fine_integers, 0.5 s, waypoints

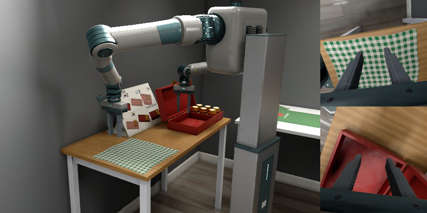R 478 -160 147, 0 -1 -100, 87 50 0, 53. L 417 443 162, 0 0 -100, 99 17 0, 46. Base. Camera -736 1334 700, 66 -70 -26, -72 -69 1
47813,-15963,14749,15693,27166,-60,5344,41688,44296,16232,-20231,-24010,46,4603,0,0,0

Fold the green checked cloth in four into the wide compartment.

47369,6202,15888,19042,24928,-13,4737,41679,44310,16238,-20233,-24013,42,4603,-1,-4,2
